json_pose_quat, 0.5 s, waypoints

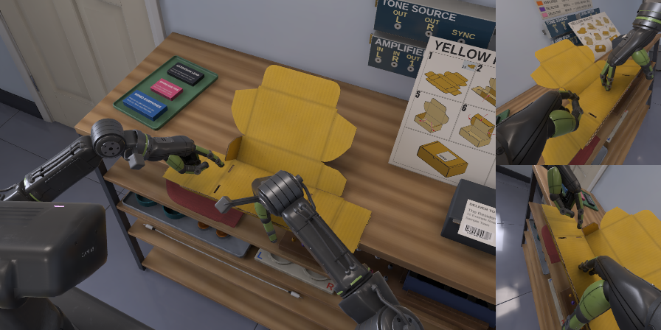R 488 -42 800, -4 -3 -100, 78 62 -5, 96, tips 10 -13 122, 21 105 125, 6 107 125, -13 107 122, -28 104 102. L 504 143 816, 2 -38 -92, -86 46 -21, 0, tips 32 -78 94, 29 -110 121, 5 -40 64, -10 -38 59, -22 -37 54. Base. Camera -51 -345 1704, 55 34 -76, 47 -88 -6
{"right": {"position": [0.488, -0.042, 0.800], "rotation": [0.010, -0.434, -0.900, 0.023], "gripper": 0.096, "thumb": [0.010, -0.013, 0.122], "index": [0.021, 0.105, 0.125], "middle": [0.006, 0.107, 0.125], "ring": [-0.013, 0.107, 0.122], "little": [-0.028, 0.104, 0.102]}, "left": {"position": [0.504, 0.143, 0.816], "rotation": [0.087, 0.491, -0.849, 0.174], "gripper": 0.000, "thumb": [0.032, -0.078, 0.094], "index": [0.029, -0.110, 0.121], "middle": [0.005, -0.040, 0.064], "ring": [-0.010, -0.038, 0.059], "little": [-0.022, -0.037, 0.054]}, "base": [0.000, 0.000, 0.000]}

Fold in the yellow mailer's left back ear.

{"right": {"position": [0.487, -0.042, 0.793], "rotation": [0.018, -0.432, -0.901, 0.036], "thumb": [0.012, -0.012, 0.123], "index": [0.021, 0.105, 0.124], "middle": [0.006, 0.111, 0.126]}, "left": {"position": [0.483, 0.206, 0.815], "rotation": [0.065, 0.337, -0.927, 0.152], "thumb": [0.033, -0.078, 0.095], "little": [-0.022, -0.037, 0.055]}}
